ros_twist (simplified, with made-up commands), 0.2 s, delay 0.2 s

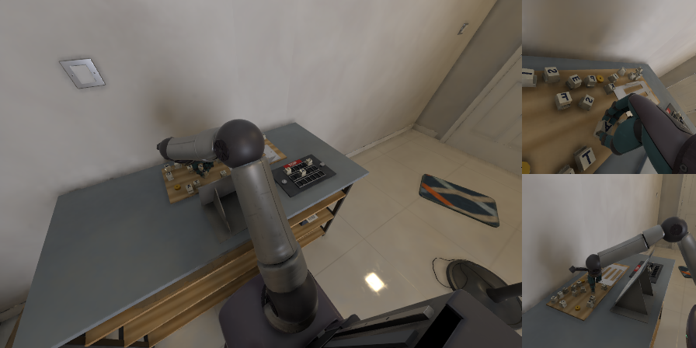R 651 41 812, 0 0 -100, 57 -82 0, 18, tips 15 30 124, 24 62 125, 6 63 125, -10 40 63, -21 39 57. Base. Head -31 44. Camera 13 112 1370, 61 -37 -70, -51 -86 0

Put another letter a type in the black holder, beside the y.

twist: {linear: {x: -0.056, y: -0.140, z: 0.027}, angular: {x: 0.00, y: 0.00, z: -0.80}}
gripper: {position: 0.003}
thumb: {thumb_x: 0.000, thumb_y: 0.000, thumb_z: 0.000}
index: {index_x: 0.000, index_y: 0.000, index_z: 0.000}
middle: {middle_x: 0.000, middle_y: 0.000, middle_z: 0.000}
ring: {ring_x: 0.000, ring_y: 0.000, ring_z: -0.006}
little: {little_x: -0.001, little_y: 0.000, little_z: -0.005}
cmd_vel: {linear: {x: 0.000, y: 0.000}, angular: {z: 0.00}}
head: {pan: 0.00, tilt: 0.00}
